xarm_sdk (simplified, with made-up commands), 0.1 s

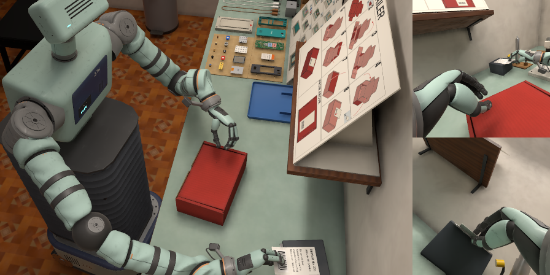R 765 -228 883, 73 44 -52, 49 20 85, 1, tips 13 31 105, 18 46 105, 3 44 106. L 518 33 941, 14 -59 -80, -98 1 -19, 13, tips 13 -28 103, 18 -52 104, 4 -54 105. Base. Camera 771 -734 1935, -24 60 -76, 93 36 -1
right.set_servo_cartesian([765.4, -228.5, 883.2, 121.7, -4.0, 118.9])
right.set_gripper_position(15)
right.move_thumb(12.9, 30.9, 104.8)
right.move_index(18.2, 45.6, 105.3)
right.move_middle(3.0, 44.4, 106.3)
left.set_servo_cartesian([518.0, 33.5, 941.2, -166.9, -35.1, -98.3])
left.set_gripper_position(132)
left.move_thumb(13.4, -27.8, 103.2)
left.move_index(17.7, -51.9, 104.3)
left.move_middle(3.6, -53.9, 105.2)
base.move(0.0, 0.0, 0.0)

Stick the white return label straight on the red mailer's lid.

right.set_servo_cartesian([764.4, -228.8, 884.5, 121.8, -4.1, 118.9])
right.set_gripper_position(0)
right.move_thumb(13.3, 35.9, 102.8)
right.move_index(17.7, 41.5, 104.3)
right.move_middle(3.5, 40.5, 104.3)
left.set_servo_cartesian([528.1, 37.3, 946.3, -166.3, -34.8, -97.2])
left.set_gripper_position(194)
left.move_thumb(13.0, -24.0, 104.0)
left.move_index(17.6, -54.8, 105.2)
left.move_middle(3.6, -55.1, 105.4)
base.move(-0.1, -0.1, 0.0)
